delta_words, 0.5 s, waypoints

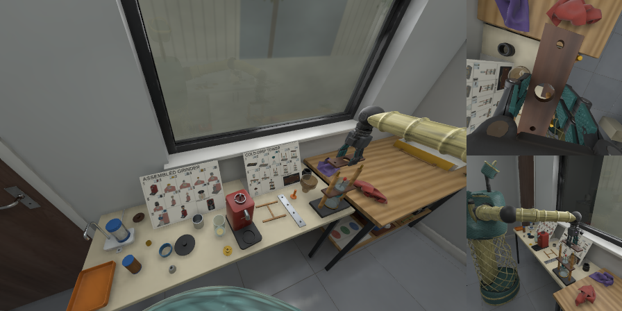R 592 499 636, 0 100 0, 34 0 -94, 58. Base. Camera 842, 0 60 80, 100 0 0

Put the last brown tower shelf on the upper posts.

R right 9 down 7 near 44 cw 1 close 11 B500500500
